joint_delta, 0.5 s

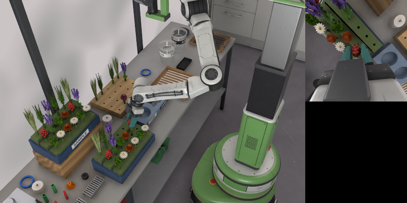R joints -136 66 107 103 -52 -63 -32, 454 437 936, 20 28 -94, 82 -57 0, 31. Torso joints 592. Base. Camera -285 1319 2192, 40 -59 -70, -85 -52 -5

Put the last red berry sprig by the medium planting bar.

R501489508485510511505498 B500500500
